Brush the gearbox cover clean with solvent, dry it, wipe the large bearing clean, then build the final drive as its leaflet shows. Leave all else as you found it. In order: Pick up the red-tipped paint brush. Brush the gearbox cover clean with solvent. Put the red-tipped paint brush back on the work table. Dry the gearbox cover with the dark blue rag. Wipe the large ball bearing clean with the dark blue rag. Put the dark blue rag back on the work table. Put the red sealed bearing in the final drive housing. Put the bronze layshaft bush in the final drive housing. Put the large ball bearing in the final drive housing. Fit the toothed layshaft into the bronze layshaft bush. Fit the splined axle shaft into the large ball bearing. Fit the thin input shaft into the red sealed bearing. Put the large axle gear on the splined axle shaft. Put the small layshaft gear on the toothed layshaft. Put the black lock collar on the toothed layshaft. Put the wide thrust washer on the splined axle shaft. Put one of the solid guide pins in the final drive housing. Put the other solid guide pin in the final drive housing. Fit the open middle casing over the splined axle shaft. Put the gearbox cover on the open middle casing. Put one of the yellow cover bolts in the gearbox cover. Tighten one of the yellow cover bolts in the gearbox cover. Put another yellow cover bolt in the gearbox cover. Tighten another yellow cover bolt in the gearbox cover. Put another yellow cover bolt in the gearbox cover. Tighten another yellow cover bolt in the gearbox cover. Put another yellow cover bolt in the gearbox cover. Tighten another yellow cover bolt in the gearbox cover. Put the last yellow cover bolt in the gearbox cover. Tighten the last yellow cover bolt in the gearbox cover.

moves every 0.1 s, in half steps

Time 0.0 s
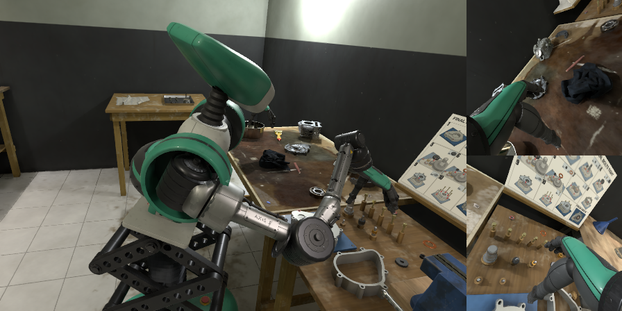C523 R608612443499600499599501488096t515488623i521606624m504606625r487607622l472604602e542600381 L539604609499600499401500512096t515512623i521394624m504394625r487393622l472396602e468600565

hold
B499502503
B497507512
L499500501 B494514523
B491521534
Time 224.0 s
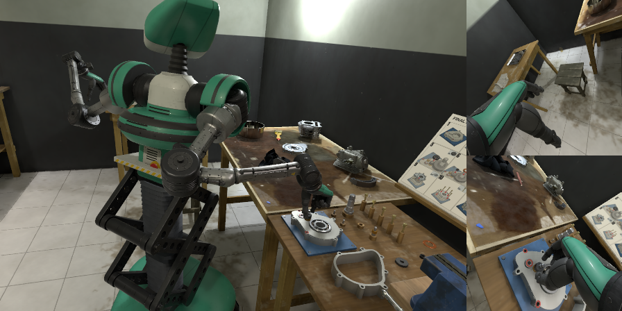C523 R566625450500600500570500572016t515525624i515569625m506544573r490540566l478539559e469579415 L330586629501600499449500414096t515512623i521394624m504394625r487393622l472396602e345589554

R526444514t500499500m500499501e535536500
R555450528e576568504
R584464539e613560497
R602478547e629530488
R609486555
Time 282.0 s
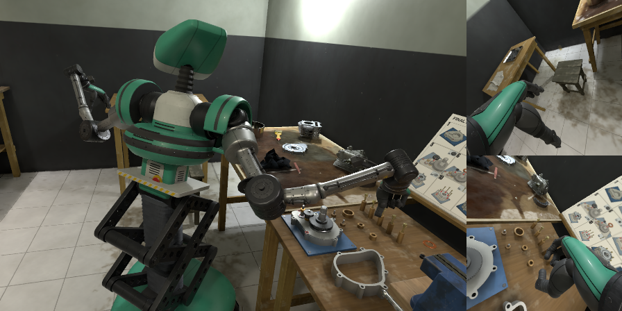C523 R614613432497600501560501580012t517528607i518566608m507544574r490540566l479539560e524594416 L330601629501600499449500414096t515512623i521394624m504394625r487393622l472396602e350607562

R614502456499528496500e576458515
R614500456497528497500e581458527
R613500457497528497500
R601522462497524497500
R576560471497518497500
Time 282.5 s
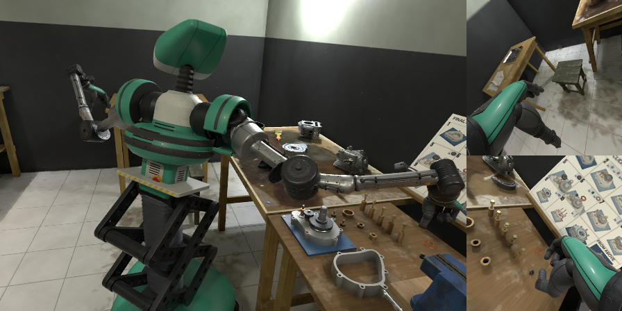C523 R642616421498600501576501565012t517528607i518566608m507544574r490540566l479539560e546583424 L330601629501600499449500414096t515512623i521394624m504394625r487393622l472396602e350607562

R548586481497512497500
R522598491
R507588496
R500568497
R499542499
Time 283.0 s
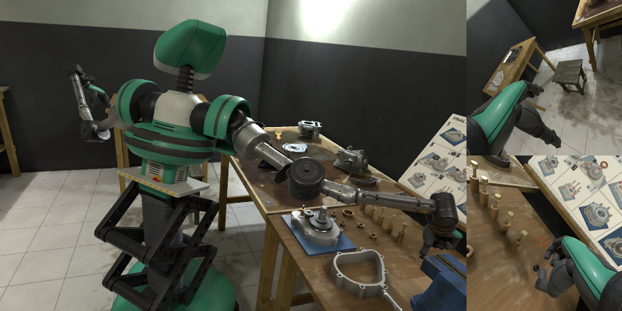C523 R646637420499600500579501562012t517528607i518566608m507544574r490540566l479539560e552587430 L330601629501600499449500414096t515512623i521394624m504394625r487393622l472396602e350607562

R499520499
hold
hold
hold
R499516501
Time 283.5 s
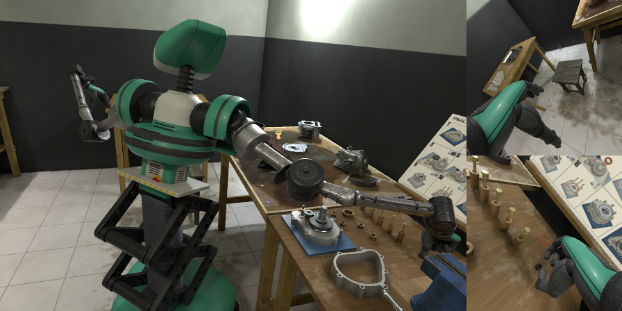C523 R646639420500600500579500562012t517528607i518566608m507544574r490540566l479539560e551588430 L330601629501600499449500414096t515512623i521394624m504394625r487393622l472396602e350607562

R497530500497500500500
R497524500
hold
R500500500
hold
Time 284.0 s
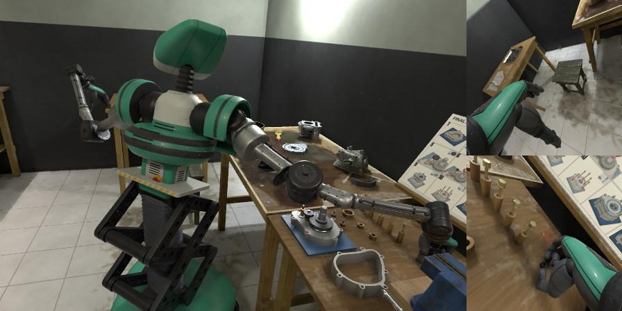C523 R646643419499600499579501562012t517528607i518566608m507544574r490540566l479539560e551589430 L329601629501600499449500414096t515512623i521394624m504394625r487393622l472396602e350607562

hold
R500500500
R500504500
R500506500
R500508500
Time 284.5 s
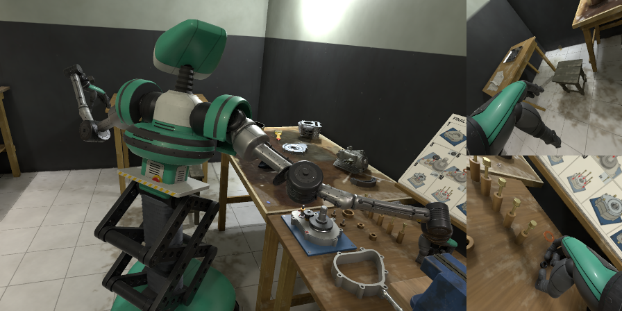C523 R646644420500600499579501562011t517528607i518565607m507544574r490540566l479539560e551590431 L329601629501600499449500414096t515512623i521394624m504394625r487393622l472396602e350607562

R500500500
hold
Ri499501500
hold
hold
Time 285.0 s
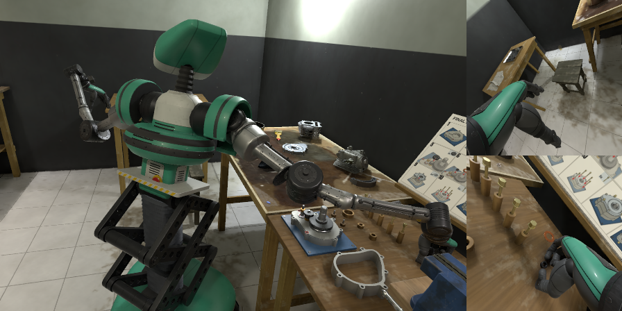C523 R646643420500600499579501562012t517528607i517566607m507544574r490540566l479539560e551590431 L329601629501600499449500414096t515512623i521394624m504394625r487393622l472396602e350607562

hold
Rt500501500i500499501
Rt500505500i500496501
Ri500495500
R499502499i500495500
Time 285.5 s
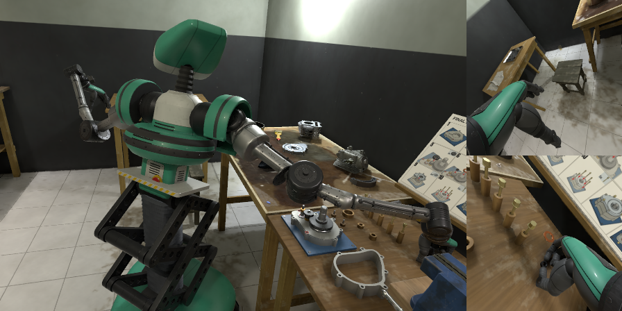C523 R646643420500600499579501562006t517532607i518562608m507544574r490540566l479539560e551590431 L329601629501600499449500414096t515512623i521394624m504394625r487393622l472396602e350607562

Ri501495500
Rt500501500i500495500
Rt500498499i500499499
R499504499t501501498i501498498m500500498r500500498l500500498
R500506500t501504497i501496497m500500497r500500497l501500497
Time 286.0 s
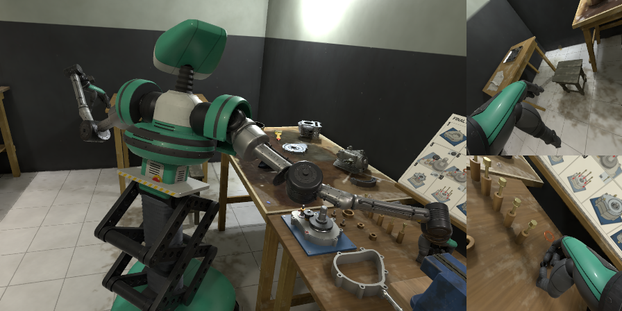C523 R646644419500600499579501562004t518532606i519559607m507544573r490540565l479539559e551590431 L329601629501600499449500414096t515512623i521394624m504394625r487393622l472396602e350607562

R500504500t501505498m500500497r500500497
Rt500505498i500495499m500500497r500500497l501501497
R500504500m500500497r500500497
R501506499i501495499m500500497r500500497l500500498
Rm500500497r500500497l500500498
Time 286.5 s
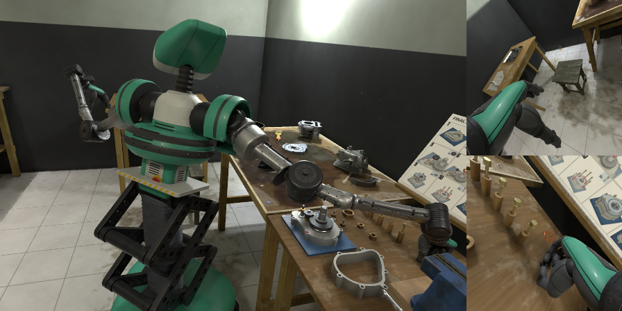C523 R646644420500600499579501562003t518534606i519559607m507544568r490540561l479540555e551590431 L329601629501600499449500414096t515512623i521394624m504394625r487393622l472396602e350607562

hold
Rm500500497r500501497l500501498
R499506499
Rm500500497l500501498
Rm500501498r499501499
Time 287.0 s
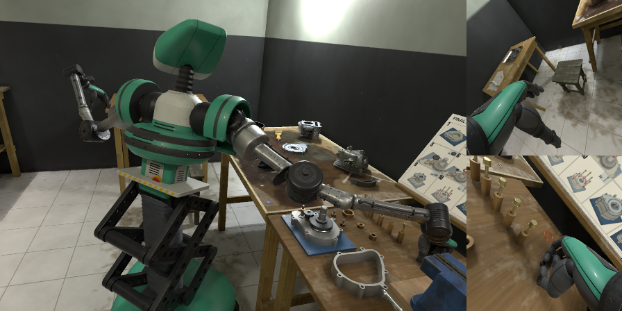C523 R646644420500600499579501562002t518534606i519559607m507544564r490541557l478541552e551590431 L329601629501600499449500414096t515512623i521394624m504394625r487393622l472396602e350607562

hold
R500504500
R500502500m500501499r500501499l500501499
R500494500
R499484499
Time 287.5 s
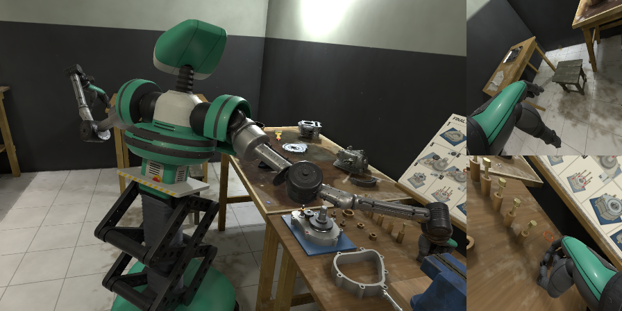C523 R646643419499600499579501562003t518534606i519559607m507546563r490542556l478542551e551590431 L330601629501600499449500414096t515512623i521394624m504394625r487393622l472396602e350607562

R500456500t500503499i500496499r500501499
R500422500t500501500i500498499m500499501r500501500l500500501
R500394500m500499502r500500502l501499502
R497380500i501497498
R473396511501492501500t501502498i501496498
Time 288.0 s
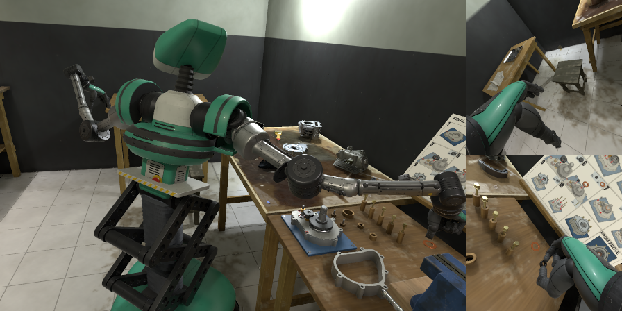C523 R645619420500600499578501562003t518533606i518559607m507545564r490542558l479541552e550584428 L330601629501600500449500414096t515512623i521394624m504394625r487393622l472396602e350607562

R434424525500484503500t501503498i501495498r500500499e449508462
R402458532499478501500t500504498m500500499l500500499e422532452
R385482540501474501500i501495498r500501498e410542457
R379496545503472503500l500501499
R377502546503470503500t501506498i501493497m500500499
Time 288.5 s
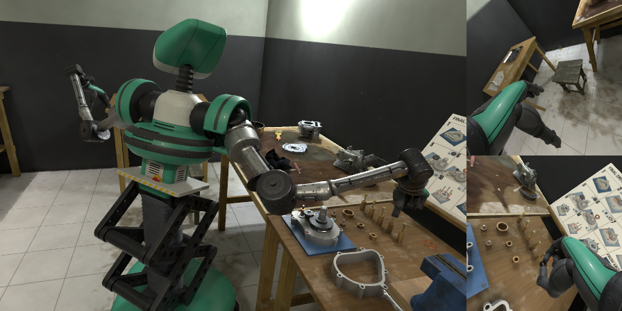C523 R618611430500600498564501577003t518534606i519559608m507545564r490543556l478542551e531591418 L329601629501600500449500414096t515512623i521394624m504394625r487393622l472396602e350607562

R377504546503470503500
R377502546503470503500
R379500545503470503500
R379500545503470503500e422528500
R377502546503470503500e419522503
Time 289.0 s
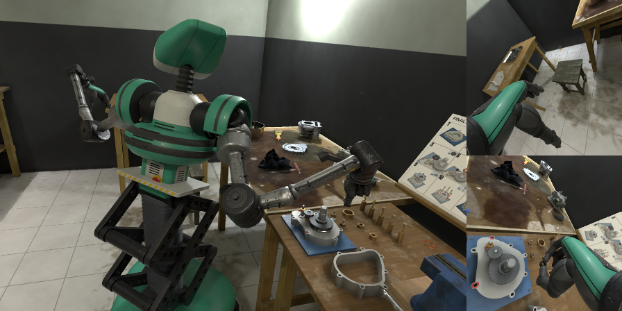C523 R587611441500600498541501591003t518533606i518558608m507545563r490543556l478542551e509601416 L330601629501600499449500414096t515512623i521394624m504394625r487393622l472396602e350607562

R379504545501470504500e409502498
R396522540504474504500e415500504
R421548532504480504500
R454560520503488503500
R481556509
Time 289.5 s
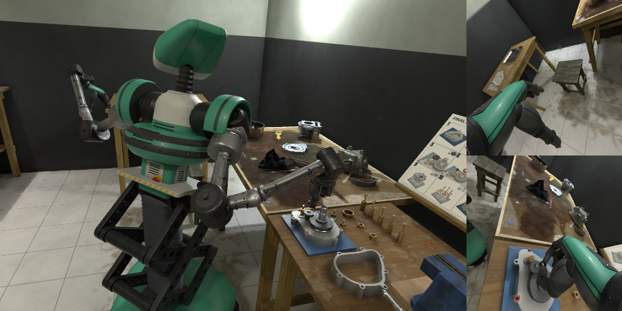C523 R566621449499600499525501597003t518533606i518558608m507545563r490543556l478542551e489605419 L329601629501600499449500414096t515512623i521394624m504394625r487393622l472396602e350607562

R497536503
R500514500t500504498i501495498
Ri501496498
Rt500502499i501497498m500500501r500500501l500499501
R500500500m500500502r500499502
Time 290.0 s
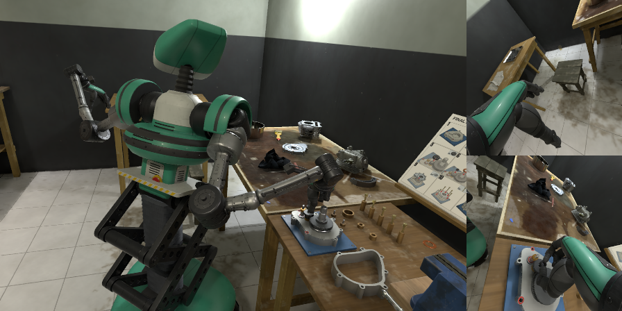C523 R566624449498600500525501597003t518533606i519558608m507545563r490543557l478542552e488606420 L329601629501600499449500414096t515512623i521394624m504394625r487393622l472396602e350607562

R501504501500500503500m500500503l501499502
R504506502497500506500r500499502
R504506502497500506500
R503504500497500503500
R500504500
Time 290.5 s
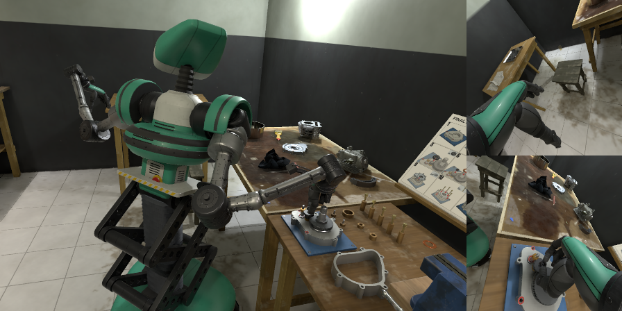C523 R566625449495600498525504597003t518533606i519559608m507545566r490542559l479541553e489606420 L330601629501600499449500414096t515512623i521394624m504394625r487393622l472396602e350607562

R500504500
R500504500
hold
R500502500
hold
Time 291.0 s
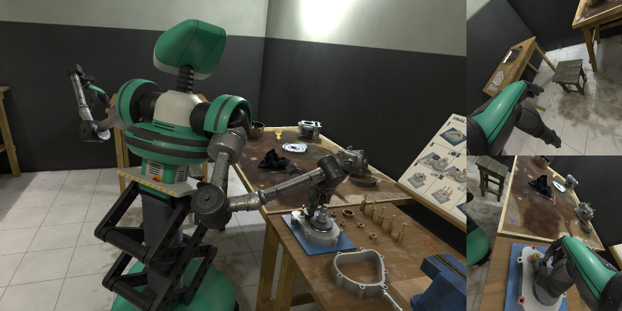C523 R566626450495600497525504597003t518533606i519559608m507545566r490542559l479541553e489606420 L329601629501600499449500414096t515512623i521394624m504394625r487393622l472396602e350607562

R500500500
hold
hold
R500502500501500501500
R500508500501500504500
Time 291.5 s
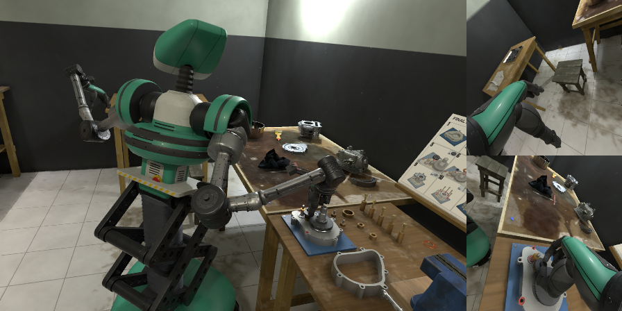C523 R566626450494600498525503597003t518533606i519559607m507545566r490542559l479541553e489606420 L329601629501600499449500414096t515512623i521394624m504394625r487393622l472396602e350607562

hold
R501504499m500499501
Rl500500501
hold
Ri500497499
